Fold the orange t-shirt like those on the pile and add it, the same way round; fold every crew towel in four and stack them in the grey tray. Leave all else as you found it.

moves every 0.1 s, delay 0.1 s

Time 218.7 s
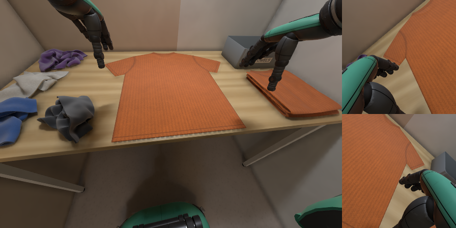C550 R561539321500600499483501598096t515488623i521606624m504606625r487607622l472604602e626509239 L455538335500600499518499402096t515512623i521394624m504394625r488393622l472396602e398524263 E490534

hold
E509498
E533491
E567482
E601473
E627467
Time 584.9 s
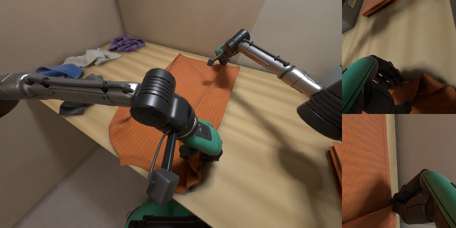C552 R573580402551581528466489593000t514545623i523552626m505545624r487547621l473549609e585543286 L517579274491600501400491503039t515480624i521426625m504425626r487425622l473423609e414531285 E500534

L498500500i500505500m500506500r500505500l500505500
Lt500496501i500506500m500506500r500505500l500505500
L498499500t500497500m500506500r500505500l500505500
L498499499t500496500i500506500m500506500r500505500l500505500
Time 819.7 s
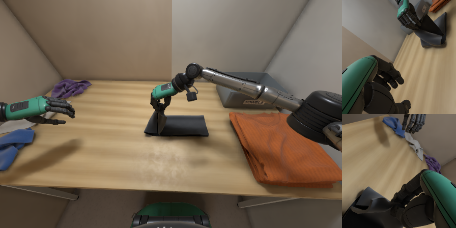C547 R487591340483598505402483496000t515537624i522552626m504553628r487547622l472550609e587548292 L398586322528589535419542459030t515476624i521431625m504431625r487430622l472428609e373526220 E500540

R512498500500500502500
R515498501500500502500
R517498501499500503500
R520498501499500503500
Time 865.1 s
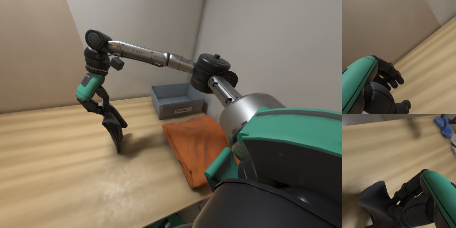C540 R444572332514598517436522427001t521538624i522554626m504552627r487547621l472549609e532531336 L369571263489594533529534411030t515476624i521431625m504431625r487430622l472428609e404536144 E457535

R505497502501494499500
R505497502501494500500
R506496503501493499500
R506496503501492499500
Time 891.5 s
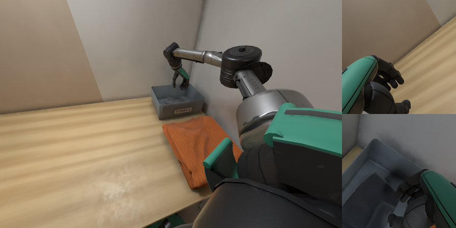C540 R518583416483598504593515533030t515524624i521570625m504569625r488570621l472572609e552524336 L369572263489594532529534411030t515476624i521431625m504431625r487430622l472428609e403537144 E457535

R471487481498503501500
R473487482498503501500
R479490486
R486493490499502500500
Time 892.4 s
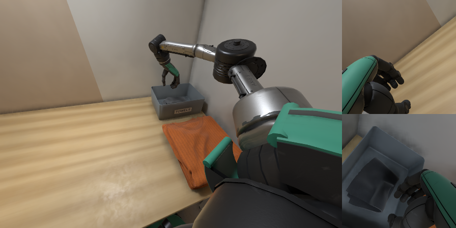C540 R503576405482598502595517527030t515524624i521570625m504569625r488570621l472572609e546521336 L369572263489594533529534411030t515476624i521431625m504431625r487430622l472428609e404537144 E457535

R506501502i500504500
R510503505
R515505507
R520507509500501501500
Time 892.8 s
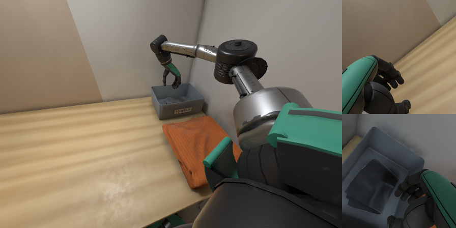C540 R505577406482598502595517527037t515521624i521573625m504573625r488573621l472575609e547522336 L369572263489594533529534411030t515476624i521431625m504431625r487430622l472428609e404537144 E457535

R524509511499502501500
R527512512
R528515513500502500500
R527517512500502500500
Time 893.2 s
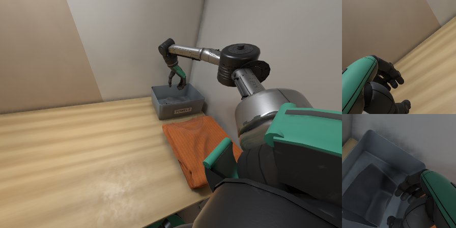C540 R512580410481598501595518525038t515520624i521573625m504573625r488574621l472575609e551524336 L369572263489594533529534411030t515476624i521431625m504431625r487430622l472428609e403537144 E457535

R525518512500502500500
R524519511500502500500
R523520511500502500500
R520521510
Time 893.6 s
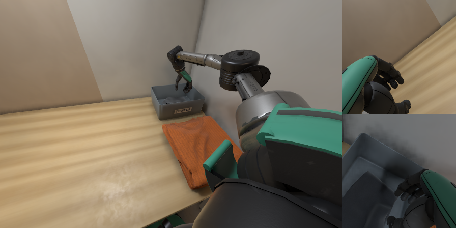C540 R524588416481598501596518522038t515520624i521573625m504573625r488574621l472575609e553527336 L369572263489594533529534411030t515476624i521431625m504431625r487430622l472428609e403537144 E457535

R518521509500501501500
R518523509
R518526509500501500500
R516529509
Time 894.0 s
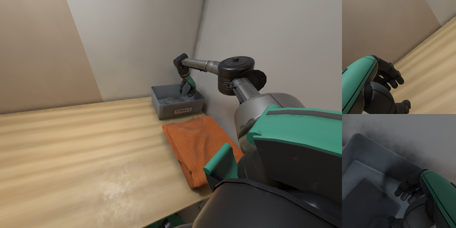C540 R531596419480598501596519521038t515520624i521573625m504573625r488574621l472575609e552532336 L369572263489594533529534411030t515476624i521431625m504431625r487430622l472428609e404537144 E457535

R514530508
R510528506
R506526504
R503522502
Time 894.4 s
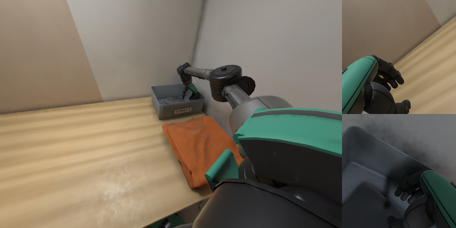C540 R538608423480598501596519520038t515520624i521573625m504573625r488574621l472575609e548539337 L369572263489594532529534411030t515476624i521431625m504431625r487430622l472428609e403537144 E457535

R502518500
R501512500
R500507500
R500503500
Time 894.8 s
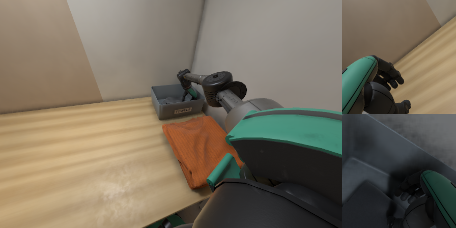C540 R539617423480598501596519520038t515520624i521573625m504573625r488574621l472575609e544544337 L369572263489594532529534411030t515476624i521431625m504431625r487430622l472428609e404537144 E457535

hold
hold
R500503500
R500507500
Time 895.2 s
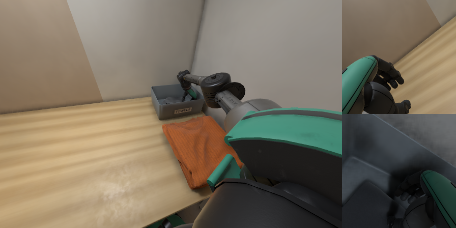C540 R539618424480598501596519520038t515520624i521573625m504573625r488574621l472575609e544545337 L369572263489594533529534411030t515476624i521431625m504431625r487430622l472428609e403537144 E457535

R500509500
R500509500
hold
hold
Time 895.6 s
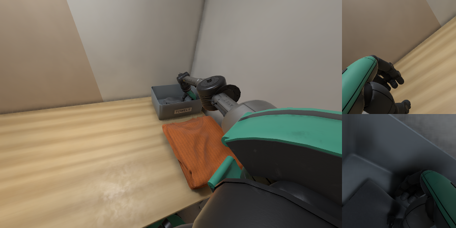C540 R539621424480598501596519520038t515520624i521573625m504573625r488574621l472575609e541547336 L369572263489594533529534411030t515476624i521431625m504431625r487430622l472428609e404537144 E457535

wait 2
R499502500t500505500i500496500m500495500r500496500l500495500
R498502499
R498502499i500496500m500495500r500496500l500495500
R499502499t500504500i500496500m500495500r500496500l500495500
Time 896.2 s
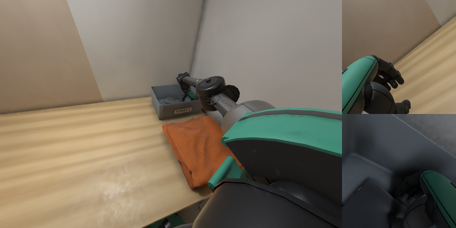C540 R539622424480598501596519520034t515522624i521572625m504571625r488572621l472573609e541548336 L369572263489594533529534411030t515476624i521431625m504431625r487430622l472428609e403537144 E457535

R498502500i500496500m500495500r500496500l500495500
R498502500t500503500i500496500m500495500r500496500l500494500
R497502499t500504500i500496500m500495500r500496500l501494500
R498502499i500496500m500495500r500496500l501494500
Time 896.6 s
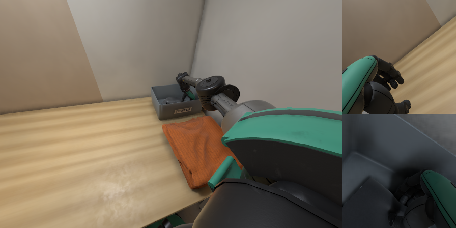C540 R538621424480598502596520520023t515526624i521566625m504564625r488566621l472566609e540548336 L369572263489594533529534411030t515476624i521431625m504431625r487430622l472428609e403537145 E457535

R498503499t500503500i500496500m500495500r500496500l500494500
R498503499t500504500i500495500m500495500r500496500l500495500
R497503499i500495500m500494500r500496500l500494500
R497503499t500505500i500494500m500494499r500496500l500494500
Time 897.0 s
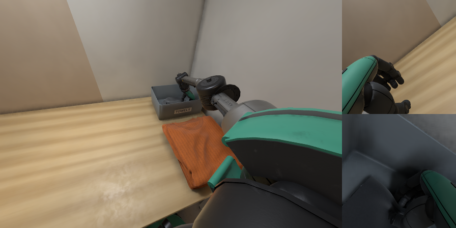C540 R537621423480598502596519520017t515529624i521562626m504559626r488561621l472558609e541547336 L369572263489594533529534411030t515476624i521431625m504431625r487430622l472428609e403537145 E457535

R496503499t500506500i500494500m500493499r500496500l500494500
Rt500501500i500493500m500493499r500496500l500494500
R497504499i500491499m500493499r500495500
R497504499i500490498m500492498r500495500
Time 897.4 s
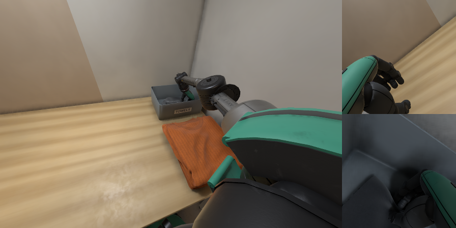C540 R536621423480598502596519520013t515529625i521559627m504555627r488556621l472551610e541547337 L369572263489594533529534411030t515476624i521431625m504431625r487430622l472428609e403537145 E457535

Ri500490497m500493498r500495500
R498503500t501514497m500495497r500494500
Rt504532490i498485494m501492495
Rt506546479i497478489m501488493
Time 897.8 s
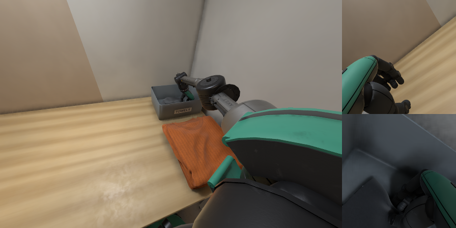C540 R535621423480598502596520520010t514526625i522552626m504551626r487550622l472549610e540547337 L369572263489594533529534411030t515476624i521431625m504431625r487430622l472428609e403537145 E457535

Rt507548476i498475487m501486492
Ri498474486
Ri497473486m503485492
Rt507545476
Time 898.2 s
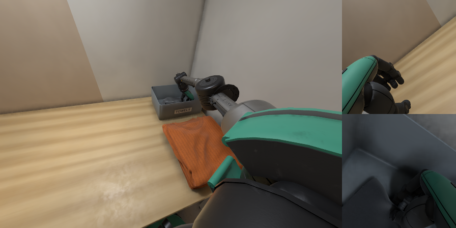C540 R535621423480598502596520520005t514532624i521552626m505551626r487549622l472549610e540547337 L369572263489594533529534411030t515476624i521431625m504431625r487430622l472428609e404537145 E457535

hold
Rt507546475m502484491
Ri496473486
R500503499
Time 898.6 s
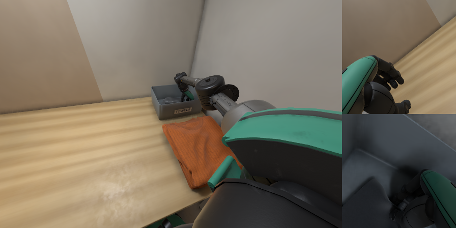C540 R535621423480598502596520520004t514531624i522552626m503550626r487549622l472549610e540547336 L369572263489594533529534411030t515476624i521431625m504431625r487430622l472428609e404537145 E457535

R500501499t507547475m503484492
R499499499
R499496500500500499500i496473486
R498492500501499498500
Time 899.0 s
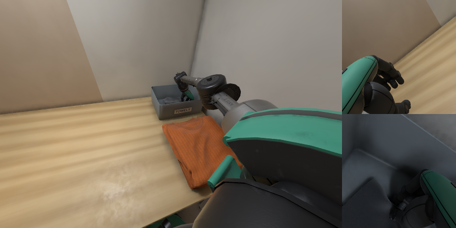C540 R535621423480598502596519520004t514531625i522551626m503550627r487549622l472549610e541546336 L369572263489594533529534411030t515476624i521431625m504431625r487430622l472428609e403537144 E457535

R498488500m502484491
R497485499501499499500
R497482499501500499500
R496479499501499498500
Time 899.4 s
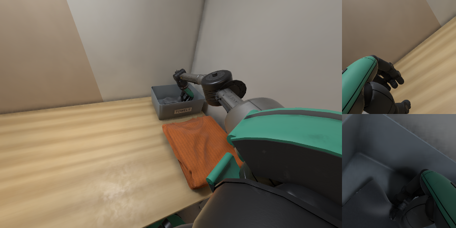C540 R534616423482598503596517522004t514531625i522550626m504550627r487549622l472549610e544543337 L369572263489594533529534411030t515476624i521431625m504431625r487430622l472428609e404537144 E457535

R495477499501499497500e505484500
R492476498502499497500e504482501
R491475497502499497500
R490474497502499497500
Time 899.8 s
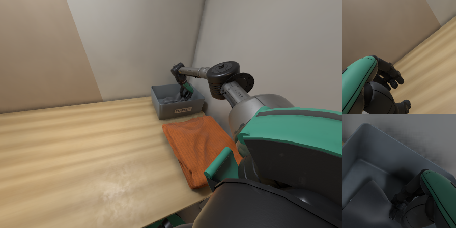C540 R531606422486599505596513523004t514531625i522551626m504550627r487549622l472549610e546536337 L369571263489594533529534411030t515476624i521431625m504431625r487430622l472428609e404536144 E457535

R491475497501499497500
R490475497502498497500
R489475497502498496500
R490475497502499496500
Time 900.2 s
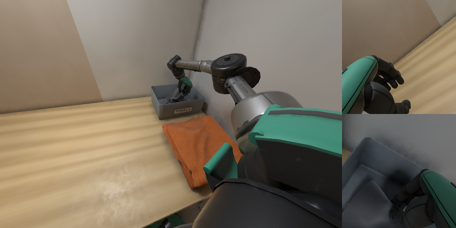C540 R527596421490599508596508526004t514532625i522551626m504550627r487549622l472549610e548530337 L369571263489594533529534411030t515476624i521431625m504431625r487430622l472428609e404536144 E457535

R491475498502499496500
R492475498501499497500i496473485
R492474497501498497500
R493474497501498496500
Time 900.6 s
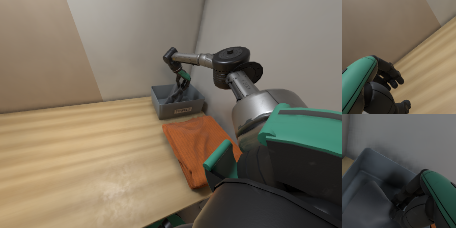C540 R524585420495599510596502527004t514532625i522551626m504550627r487549622l472549610e547526336 L369572263489594532529534411030t515476624i521431625m504431625r487430622l472428609e404536144 E457535

R493474498501499496500
R493474498501499496500
R493474498501499496500t507547475
R493474498501498496500
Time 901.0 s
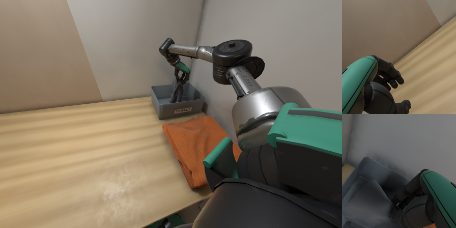C540 R521575419500599511596496529004t515532625i522552626m504551627r487549622l472549610e545522336 L369572263489594532529534411030t515476624i521431625m504431625r487430622l472428609e404536144 E457535

R494474498501498497500
R495474498501499497500
R496474498501499496500
R497473498501499496500
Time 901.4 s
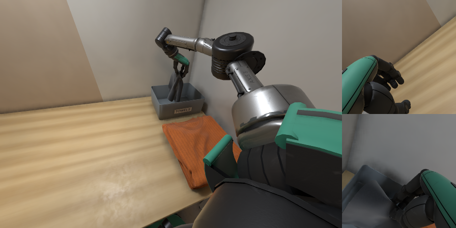C540 R519564419505599513595492531004t515533625i522553626m504551628r487549622l472549610e543518335 L369571263489594533529534411030t515476624i521431625m504431625r487430622l472428609e403536144 E457535

R497474499501500497500
R497474499501500498500
R498476499501500498500
R498478499501500497500
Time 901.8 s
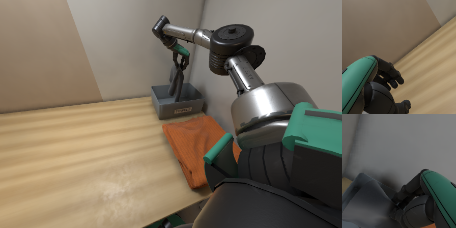C540 R518554418509599514594487532004t515533625i522553626m504551628r487549622l472549610e540515334 L369572263489594532529534411030t515476624i521431625m504431625r487430622l472428609e404536144 E457535

R499480499
R499483499501500498500
R500486499
R500489500501501498500
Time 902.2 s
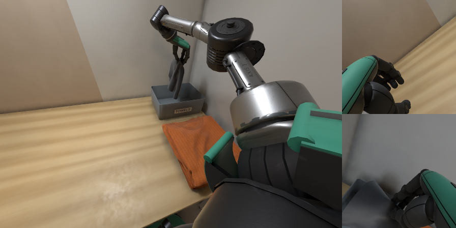C540 R517547418511598515594485531004t515533625i522553626m504551628r487549622l472549610e537512333 L369572263489594532529534411030t515476624i521431625m504431625r487430622l472428609e404536144 E457535

R500491500
R499494500
R500496500
hold
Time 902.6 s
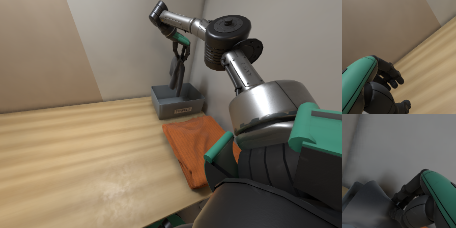C540 R517543418513598516594483530004t515533625i522553626m504552628r487549622l472549610e535511332 L369572263489594532529534411030t515476624i521431625m504431625r487430622l472428609e404536144 E457535

hold
hold
hold
hold
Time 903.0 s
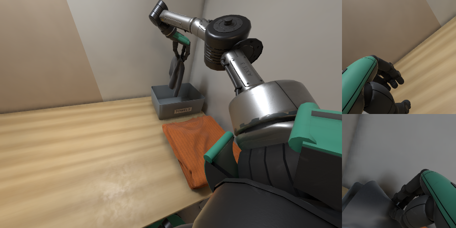C540 R517543418513598516594483530004t515533625i522553626m504552628r487549622l472549610e535511332 L369572263489594533529534411030t515476624i521431625m504431625r487430622l472428609e404536144 E457535

hold
hold
hold
hold
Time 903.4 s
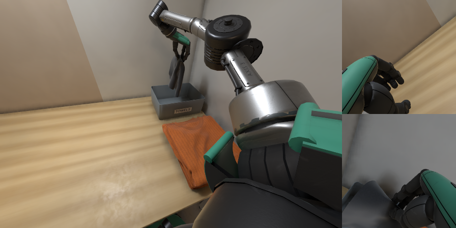C540 R517543418513598516594483530004t515533625i522553626m504552628r487549622l472549610e535511332 L369572263489594533529534411030t515476624i521431625m504431625r487430622l472428609e404536144 E457535

hold
hold
hold
hold
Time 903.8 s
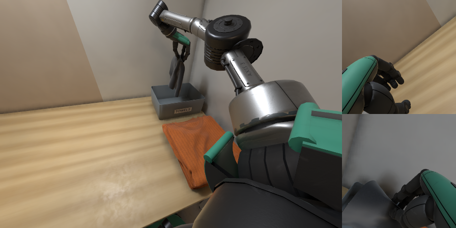C540 R517543418513598516594483530004t515533625i522553626m504552628r487549622l472549610e535511332 L369572263489594533529534411030t515476624i521431625m504431625r487430622l472428609e404536144 E457535

hold
hold
hold
hold
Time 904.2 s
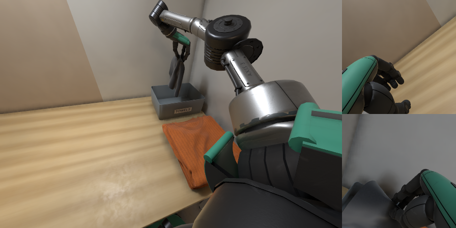C540 R517543418513598516594483530004t515533625i522553626m504552628r487549622l472549610e535511332 L369572263489594533529534411030t515476624i521431625m504431625r487430622l472428609e404536144 E457535

hold
hold
hold
hold
